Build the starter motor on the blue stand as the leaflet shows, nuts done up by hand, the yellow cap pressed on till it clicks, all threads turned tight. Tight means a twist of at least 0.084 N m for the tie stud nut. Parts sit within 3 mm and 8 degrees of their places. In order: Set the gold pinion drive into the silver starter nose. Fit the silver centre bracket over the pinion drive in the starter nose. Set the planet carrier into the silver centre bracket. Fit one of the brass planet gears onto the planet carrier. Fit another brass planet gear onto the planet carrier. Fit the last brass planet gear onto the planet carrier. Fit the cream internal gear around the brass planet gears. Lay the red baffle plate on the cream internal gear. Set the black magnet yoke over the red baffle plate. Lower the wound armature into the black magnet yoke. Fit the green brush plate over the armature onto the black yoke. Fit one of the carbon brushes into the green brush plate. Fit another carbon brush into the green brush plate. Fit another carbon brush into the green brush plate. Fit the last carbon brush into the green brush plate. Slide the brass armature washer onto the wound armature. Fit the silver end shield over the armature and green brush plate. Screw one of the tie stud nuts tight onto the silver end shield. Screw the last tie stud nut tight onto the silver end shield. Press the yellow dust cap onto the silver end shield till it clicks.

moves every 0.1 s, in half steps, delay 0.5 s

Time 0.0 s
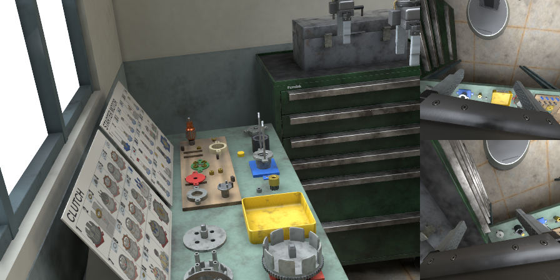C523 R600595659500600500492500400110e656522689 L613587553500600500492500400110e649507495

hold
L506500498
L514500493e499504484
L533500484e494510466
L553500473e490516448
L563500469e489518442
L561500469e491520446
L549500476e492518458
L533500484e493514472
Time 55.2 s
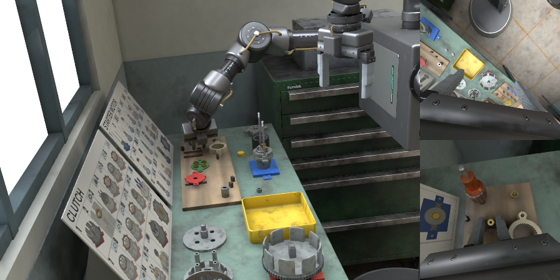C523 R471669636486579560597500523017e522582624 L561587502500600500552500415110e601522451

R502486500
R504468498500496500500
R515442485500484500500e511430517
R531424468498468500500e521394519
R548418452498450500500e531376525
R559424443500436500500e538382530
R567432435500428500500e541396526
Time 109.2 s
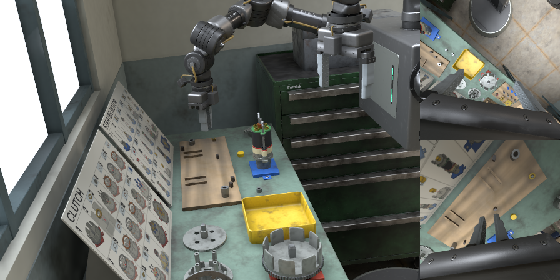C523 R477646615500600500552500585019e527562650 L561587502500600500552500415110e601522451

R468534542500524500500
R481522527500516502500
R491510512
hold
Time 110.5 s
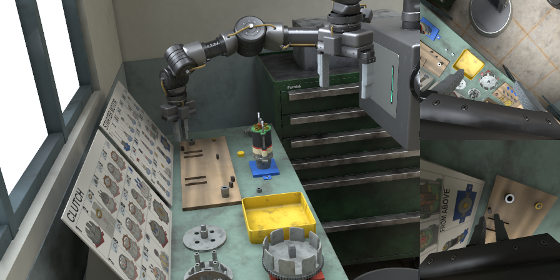C523 R459661634500600500582500558019e521581641 L561587502500600500552500415110e601522451

R500536500
R502524500
R500510500
hold
hold
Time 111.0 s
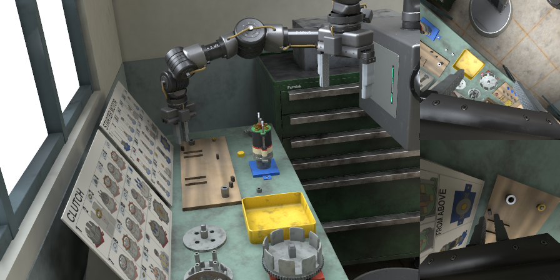C523 R459665634500600500581500559019e521585641 L561587502500600500552500415110e601522451

R500500500500500500481
hold
hold
hold
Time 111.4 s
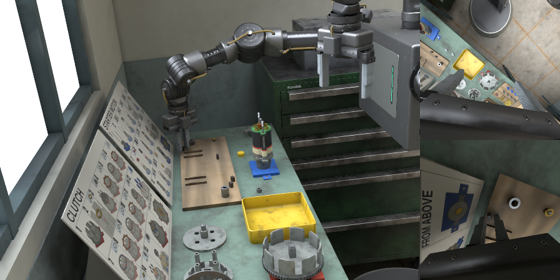C523 R459670634500600500580500559019e521587641 L561587502500600500552500415110e601522451

hold
hold
R502484500
R506466496500502500500
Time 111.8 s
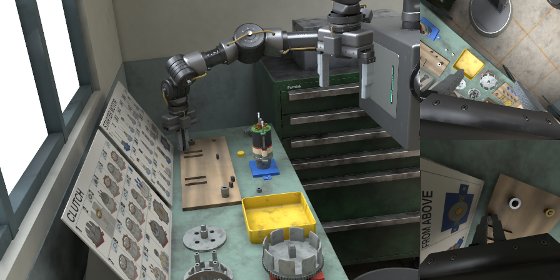C523 R459670634500600500580500559007e521587641 L561587502500600500552500415110e601522451

R523442483500514500500
R546428464500528498500
R566422449500546498500e521422557
R577428440500556498500e524422549
R583438436500562500500e528422539
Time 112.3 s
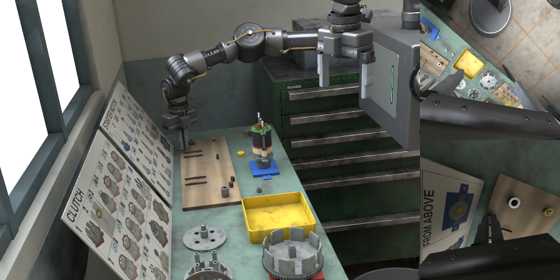C523 R459667634500600500581500559007e521584642 L561587502500600500552500415110e601522451

R587446432500566498500e527432525
R589452430498566498500e525438513
R589454432498566498500e522444503
R591458430498566498500e522446493
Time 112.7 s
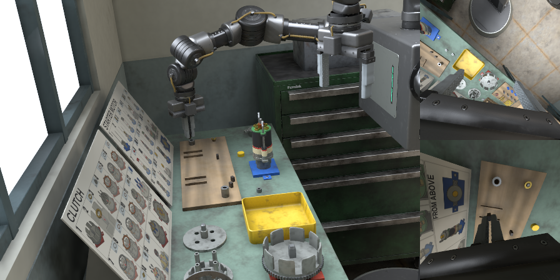C523 R470653626499600500593500536007e524570652 L561587502500600500552500415110e601522451

R593460427500566498500e521448483
R595464427500566496500e517458477
R593468427500564496500e515462473
R587474432498554498500e515464469
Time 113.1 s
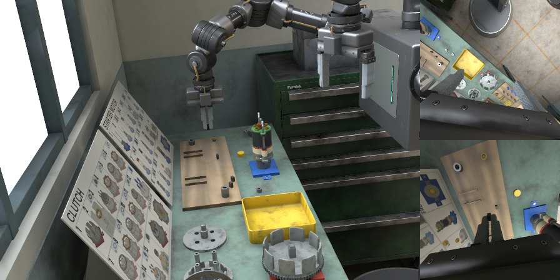C523 R487643612499600500600501492007e529558655 L561587502500600500552500415110e601522451

R579478438500542498500e512470467
R564488453500526498500
R544500466500514498500
R521514483
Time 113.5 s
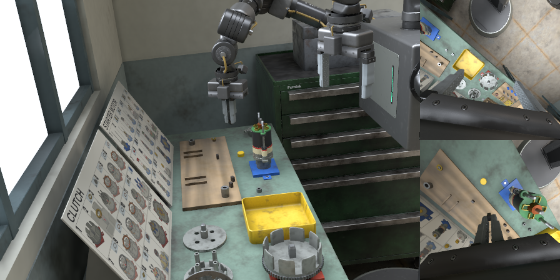C523 R505635599499600500587501450007e533549652 L561587502500600500552500415110e601522451

R508522494
R502518500
hold
R500500500
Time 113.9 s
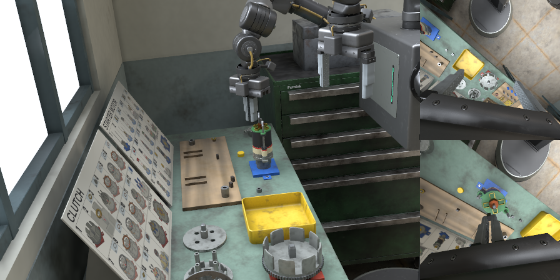C523 R518633589499600500575501433007e535545646 L561587502500600500552500415110e601522451

hold
hold
hold
hold
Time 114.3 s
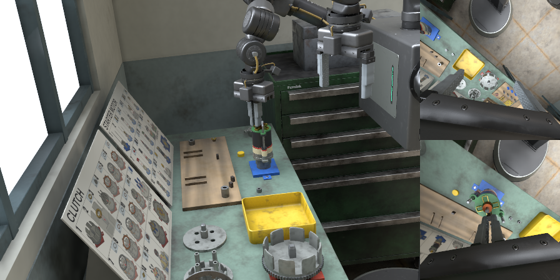C523 R519636588500600500574500433007e533547645 L561587502500600500552500415110e601522451

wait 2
R500502500
R500504502
R500506502
R500506502
R500508500
R500510500
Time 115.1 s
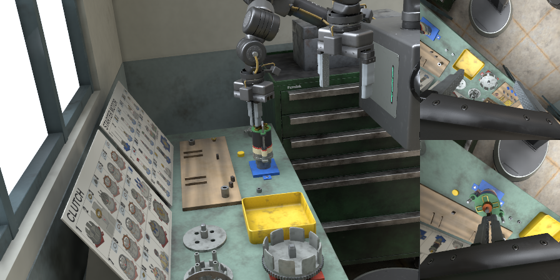C523 R519636588500600500574500433007e533547646 L561587502500600500552500415110e601522451

R500512500
hold
hold
hold
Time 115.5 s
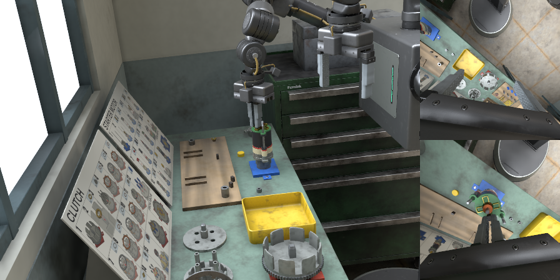C523 R518637588500600500574500433007e533548646 L561587502500600500552500415110e601522451

hold
R500506500
R500500500
R500496500
R500492500
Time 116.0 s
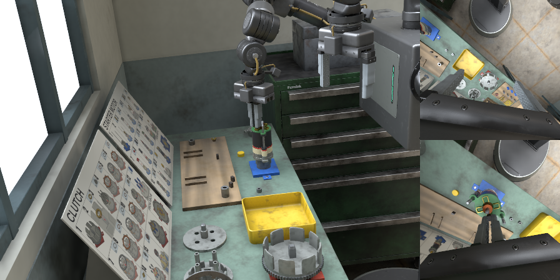C523 R519637588500600501574501433007e533548645 L561587502500600500552500415110e601522451

hold
hold
hold
hold
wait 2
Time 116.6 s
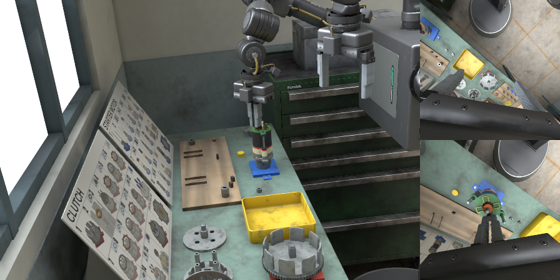C523 R518636588500600500574500433007e533547646 L561587502500600500552500415110e601522451

hold
R500502500
R500504500
R500506500
R502506500
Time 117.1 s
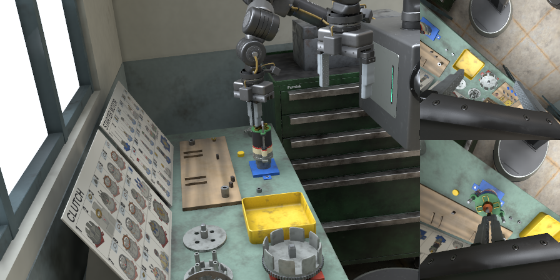C523 R518636588500600500574500433007e533547646 L561587502500600500552500415110e601522451

R502508500
R500510500
R500508500
hold
hold
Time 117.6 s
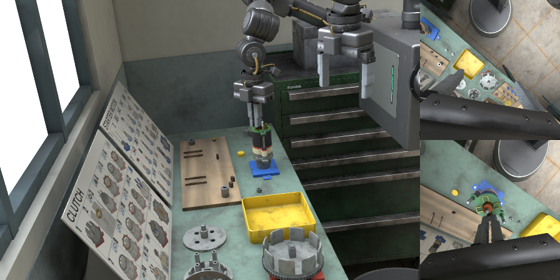C523 R518637588500600500574500433007e533548646 L561587502500600500552500415110e601522451

hold
hold
R500500500500500500510
R500500500500500500506
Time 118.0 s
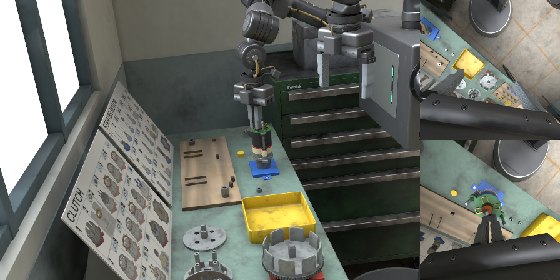C523 R519638588500600500574500433007e532549646 L561587502500600500552500415110e601522451

hold
hold
hold
hold
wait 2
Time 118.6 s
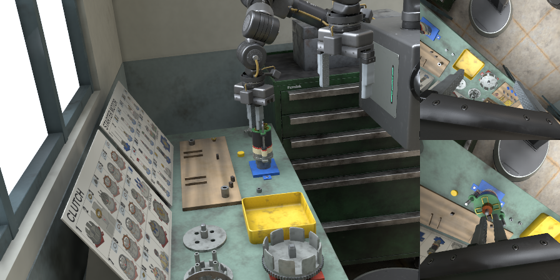C523 R519638588500600500574500433015e532549645 L561587502500600500552500415110e601522451

R500484502
R496472504
R483470513500496500500
R469482524500488500500e511486514
R448508541500472500500e503500520
R432534551500456500500e493516522
R425556558500448500500
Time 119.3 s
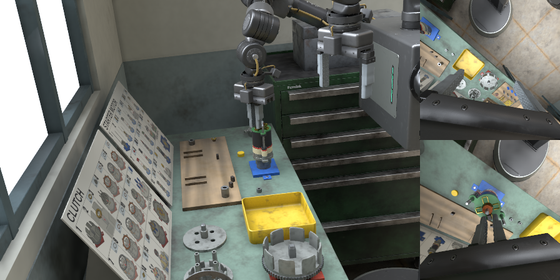C523 R518635588500600500574500433013e533547646 L561587502500600500552500415110e601522451

R425564558500444500505
R429572556500442502500
R432574553500444502500
R442572547500450502500
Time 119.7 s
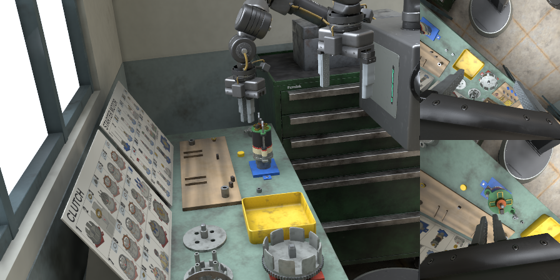C523 R509636595500600500585500447013e534547649 L561587502500600500552500415110e601522451

R452564536500456502500e480550505
R469548524500468502500e486540507
R485532513500480500500
R494514504
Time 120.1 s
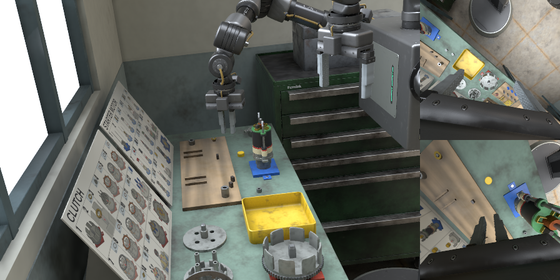C523 R495650606500600500598500482018e530556652 L561587502500600500552500415110e601522451

hold
hold
hold
hold
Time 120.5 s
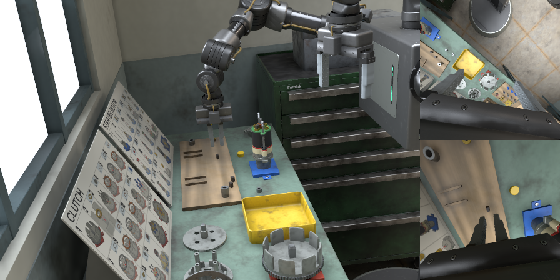C523 R488660611500600500600500505018e527564653 L561587502500600500552500415110e601522451

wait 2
R500510500
R500520500
R500536500
R500542500500500502500
R500538500e490536504
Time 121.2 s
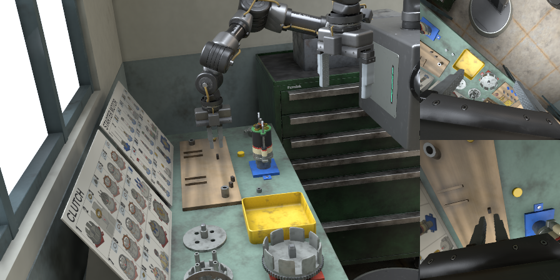C523 R488660611500600500600500507018e527564653 L561587502500600500552500415110e601522451

R500524500e492532506
R500512500
hold
hold
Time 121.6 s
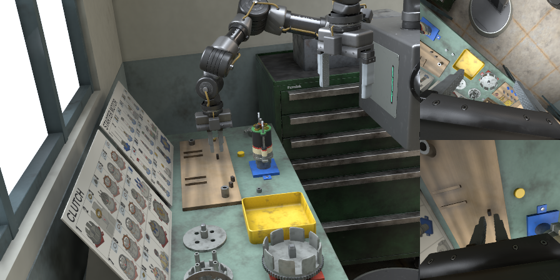C523 R488666611500600500600500507018e525568652 L561587502500600500552500415110e601522451

R502498500500500500482
hold
hold
R500500500
